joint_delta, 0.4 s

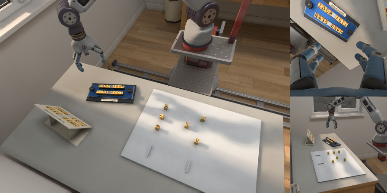R joints 44 34 87 0 60 -4, 731 -424 183, -1 1 -100, 76 -65 -1, 92, tips 19 -54 147, 18 54 147, -18 54 147, -18 -53 147. Torso joints 386. Camera 1184 109 758, -50 -29 -82, -39 92 -8

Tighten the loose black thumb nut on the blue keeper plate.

done
